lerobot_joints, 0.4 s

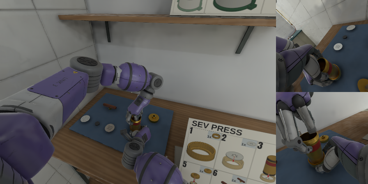R joints 51 -10 -89 71 -21 -67 146, 429 258 26, 36 67 -65, 88 -48 0, 34, tips 15 14 124, 14 81 125, 6 44 67, -10 42 60. L joints 99 37 -107 72 104 -104 -162, 434 271 109, 1 -1 -100, 96 -28 1, 48, tips 15 -13 124, 24 -75 125, 7 -76 125, -11 -43 56. Torso joints 513. Base. Camera 107 46 574, 68 43 -59, 54 -84 0
{"right_j1.pos": 51.2, "right_j2.pos": -10.1, "right_j3.pos": -88.8, "right_j4.pos": 70.7, "right_j5.pos": -20.8, "right_j6.pos": -66.9, "right_j7.pos": 146.3, "right_grip.pos": 35, "right_thumb_x.pos": 14.8, "right_thumb_y.pos": 13.9, "right_thumb_z.pos": 124.2, "right_index_x.pos": 14.5, "right_index_y.pos": 80.9, "right_index_z.pos": 125.2, "right_middle_x.pos": 6.5, "right_middle_y.pos": 44.0, "right_middle_z.pos": 66.9, "right_ring_x.pos": -10.0, "right_ring_y.pos": 42.2, "right_ring_z.pos": 59.6, "left_j1.pos": 98.6, "left_j2.pos": 37.3, "left_j3.pos": -107.5, "left_j4.pos": 72.1, "left_j5.pos": 104.0, "left_j6.pos": -103.8, "left_j7.pos": -161.9, "left_grip.pos": 50, "left_thumb_x.pos": 15.0, "left_thumb_y.pos": -13.3, "left_thumb_z.pos": 124.2, "left_index_x.pos": 23.9, "left_index_y.pos": -75.4, "left_index_z.pos": 125.1, "left_middle_x.pos": 7.1, "left_middle_y.pos": -76.4, "left_middle_z.pos": 125.2, "left_ring_x.pos": -10.7, "left_ring_y.pos": -43.3, "left_ring_z.pos": 55.7, "t1.pos": 513.2, "forward.pos": 0.0, "left.pos": 0.0, "turn_left.pos": 0.0}

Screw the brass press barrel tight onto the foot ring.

{"right_j1.pos": 51.3, "right_j2.pos": -10.3, "right_j3.pos": -88.8, "right_j4.pos": 70.5, "right_j5.pos": -20.8, "right_j6.pos": -66.6, "right_j7.pos": 146.2, "right_grip.pos": 18, "right_thumb_x.pos": 15.5, "right_thumb_y.pos": 16.8, "right_thumb_z.pos": 123.9, "right_index_x.pos": 16.1, "right_index_y.pos": 74.1, "right_index_z.pos": 124.9, "right_middle_x.pos": 6.3, "right_middle_y.pos": 45.3, "right_middle_z.pos": 63.4, "right_ring_x.pos": -10.0, "right_ring_y.pos": 42.7, "right_ring_z.pos": 56.0, "left_j1.pos": 98.9, "left_j2.pos": 36.8, "left_j3.pos": -108.4, "left_j4.pos": 75.0, "left_j5.pos": 99.9, "left_j6.pos": -104.5, "left_j7.pos": -168.3, "left_grip.pos": 34, "left_thumb_x.pos": 12.0, "left_thumb_y.pos": -45.4, "left_thumb_z.pos": 116.5, "left_index_x.pos": 22.2, "left_index_y.pos": -61.9, "left_index_z.pos": 122.4, "left_middle_x.pos": 6.8, "left_middle_y.pos": -62.0, "left_middle_z.pos": 120.4, "left_ring_x.pos": -10.8, "left_ring_y.pos": -43.4, "left_ring_z.pos": 55.7, "t1.pos": 513.0, "forward.pos": 0.0, "left.pos": 0.0, "turn_left.pos": 0.0}
